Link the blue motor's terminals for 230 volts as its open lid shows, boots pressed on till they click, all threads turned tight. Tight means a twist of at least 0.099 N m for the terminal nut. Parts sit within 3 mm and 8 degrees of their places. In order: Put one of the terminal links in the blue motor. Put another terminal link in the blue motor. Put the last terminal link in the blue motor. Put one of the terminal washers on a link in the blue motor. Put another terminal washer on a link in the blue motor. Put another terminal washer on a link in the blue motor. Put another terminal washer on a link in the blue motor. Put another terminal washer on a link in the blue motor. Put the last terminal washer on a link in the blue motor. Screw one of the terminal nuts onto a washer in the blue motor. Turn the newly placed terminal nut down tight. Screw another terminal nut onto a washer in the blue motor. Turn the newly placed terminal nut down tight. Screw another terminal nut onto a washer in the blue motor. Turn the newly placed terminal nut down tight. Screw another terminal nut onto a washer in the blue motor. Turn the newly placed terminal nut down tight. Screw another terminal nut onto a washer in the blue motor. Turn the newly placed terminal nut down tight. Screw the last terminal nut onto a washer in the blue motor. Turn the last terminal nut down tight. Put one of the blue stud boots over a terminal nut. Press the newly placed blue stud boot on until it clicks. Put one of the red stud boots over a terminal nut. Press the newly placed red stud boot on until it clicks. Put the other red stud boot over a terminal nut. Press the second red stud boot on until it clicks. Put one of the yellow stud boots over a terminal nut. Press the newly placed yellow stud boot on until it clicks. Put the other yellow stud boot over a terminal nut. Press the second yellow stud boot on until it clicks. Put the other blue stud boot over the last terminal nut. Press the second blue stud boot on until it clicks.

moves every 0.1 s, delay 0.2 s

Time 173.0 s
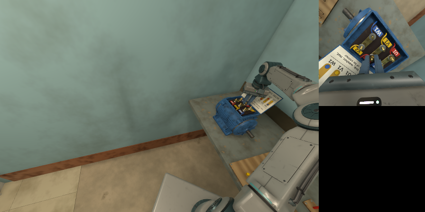C546 R634632388500600500409500541012e612566303

R501500500500547500500
R501500500500560500500
R501500500500561500500
R501500500500561500500
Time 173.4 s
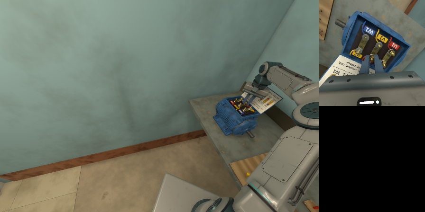C546 R634632388500600500441500581012e611564303

R501500500500560500500
R501500500499560500500e492495504
R501500500499560500500
R501500500500561500500
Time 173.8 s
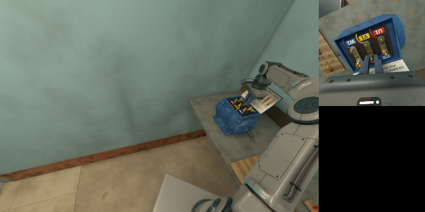C546 R634632388500600500523500597012e607561305

R501501499500561499500
R501501499500560500500
R501501499499560500500
R501501499499561500500
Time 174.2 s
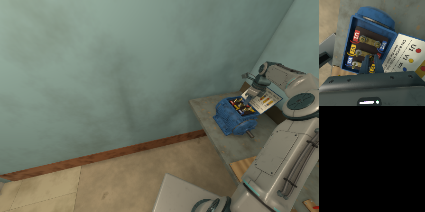C546 R634633388500600501589499547012e603558307

R501501499499561500500e491498505
R501501499500560500500
R501501499500560500500
R501501499499560500500
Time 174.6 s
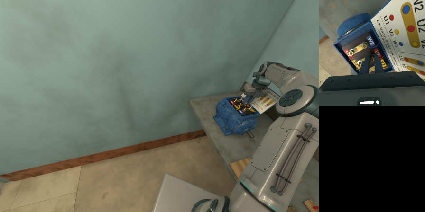C546 R634632388500600501593500463012e598557309

R501501499499560500500
R501501499499560500500
R501501499500561500500
R501501499500561500500e491499505
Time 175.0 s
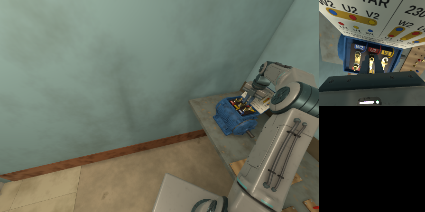C546 R634632388500600500534500406012e594556312

R501501499499560500500
R501501499499560500500
R501501499500560499500
R501501499500561499500
